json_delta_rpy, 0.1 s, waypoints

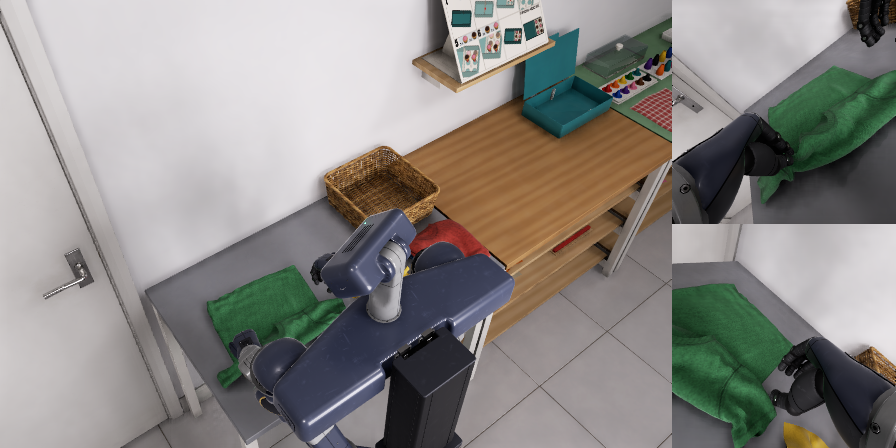R 451 -150 907, 4 8 -100, 98 17 5, 30, tips 15 24 124, 21 69 125, 4 69 125, -13 70 122, -28 71 109. L 387 131 884, 15 -15 -98, -97 15 -17, 0, tips 14 -42 125, 21 -52 126, 3 -50 126, -13 -47 122, -28 -49 109. Base. Camera -496 506 2389, 55 -41 -73, -60 -80 0

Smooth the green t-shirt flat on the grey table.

{"right": {"position": {"x": 0.1, "y": 3.9, "z": 0.4}, "grip": 0.44, "thumb": {"thumb_x": 0.0, "thumb_y": -6.0, "thumb_z": 0.0}, "index": {"index_x": 0.0, "index_y": 6.0, "index_z": 0.0}, "middle": {"middle_x": 0.0, "middle_y": 6.0, "middle_z": 0.0}, "ring": {"ring_x": 0.0, "ring_y": 6.0, "ring_z": 0.0}, "little": {"little_x": 0.0, "little_y": 6.0, "little_z": 0.0}}, "left": {"position": {"x": 0.9, "y": 0.2, "z": 0.4}, "rotation": {"roll": -0.1, "pitch": 0.2, "yaw": 0.9}, "grip": 0.01, "thumb": {"thumb_x": 2.7, "thumb_y": -24.4, "thumb_z": -10.3}, "index": {"index_x": -1.6, "index_y": 15.0, "index_z": -6.0}, "middle": {"middle_x": 1.3, "middle_y": 6.8, "middle_z": -3.6}, "ring": {"ring_x": 0.0, "ring_y": -0.6, "ring_z": -0.2}, "little": {"little_x": 0.2, "little_y": -0.4, "little_z": -0.2}}, "base": {"forward": 0.3, "left": 0.3, "turn_left": 0.0}}
